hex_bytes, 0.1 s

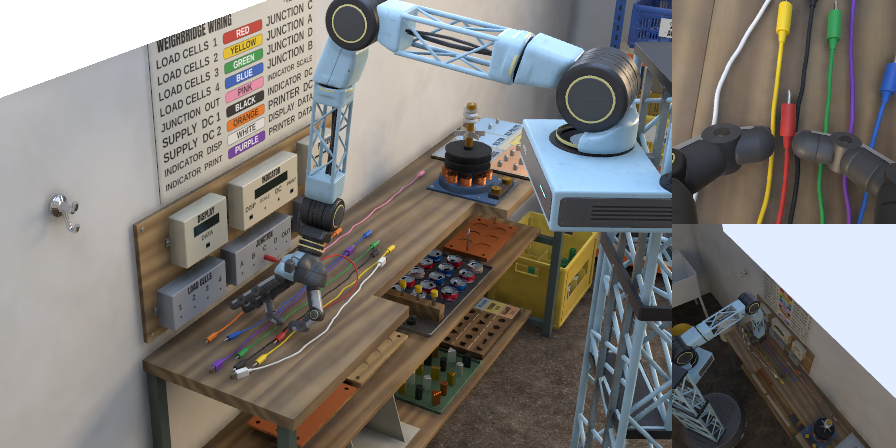R -107 1214 1879, -30 84 -46, -88 -6 46, 12, tips 0 -19 158, 30 125 157, 0 16 160, -30 122 159. Base. Camera 2041, 0 45 89, 100 -1 0

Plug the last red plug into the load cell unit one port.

7E780D838800800800ECA800800800800800800800800800800800800800800800
